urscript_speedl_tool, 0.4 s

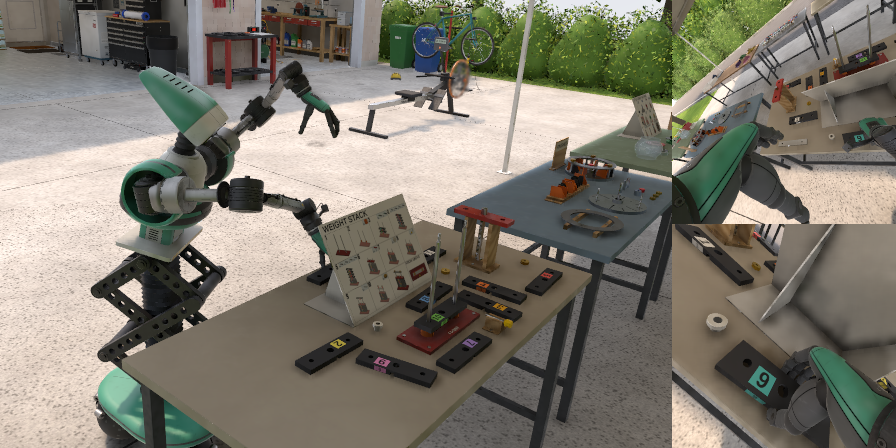R 35 893 1846, 2 100 2, 86 -1 -51, 50, tips 16 14 124, 21 80 125, 4 79 125, -12 78 121, -28 87 110. L -36 491 2074, 0 100 0, -98 0 17, 96, tips 15 12 123, 21 -106 124, 4 -106 125, -13 -107 122, -28 -104 102. Base. Camera 907, 2 37 93, 100 -5 0

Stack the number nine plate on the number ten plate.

speedl(in_tool([0.002, -0.001, -0.020, 0.00, 0.00, 0.00]), a=5) # right
rq_move(162) # right
set_thumb([0.000, 0.000, 0.000]) # right
set_index([0.000, 0.000, 0.000]) # right
set_middle([0.000, 0.000, 0.000]) # right
set_ring([0.000, 0.000, 0.000]) # right
set_little([0.000, 0.000, 0.000]) # right
speedl(in_tool([0.000, 0.000, 0.000, 0.00, 0.00, 0.00]), a=5) # left
rq_move(0) # left
set_thumb([0.000, 0.000, 0.000]) # left
set_index([0.000, 0.000, 0.000]) # left
set_middle([0.000, 0.000, 0.000]) # left
set_ring([0.000, 0.000, 0.000]) # left
set_little([0.000, 0.000, 0.000]) # left
set_base([0.000, 0.000, 0.000])
